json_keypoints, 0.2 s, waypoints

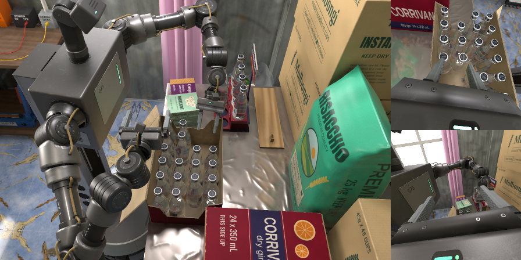R 328 -159 552, -11 99 -7, 99 12 11, 110. L 481 52 274, -2 -70 -71, -100 5 -1, 54. Base. Camera 585 -768 1279, -11 62 -78, 98 20 1
{"right": {"points": [341.1, -277.6, 560.7, 263.8, -166.2, 545.3, 392.1, -151.0, 559.3]}, "left": {"points": [484.2, 136.1, 359.8, 444.6, 53.6, 273.9, 518.2, 50.3, 274.8]}, "base": [0.0, 0.0, 0.000]}

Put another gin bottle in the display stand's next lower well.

{"right": {"points": [340.9, -277.7, 560.5, 263.5, -166.3, 545.1, 391.9, -151.2, 559.1]}, "left": {"points": [477.7, 94.8, 362.3, 423.0, 22.2, 275.7, 494.7, 4.9, 276.4]}}
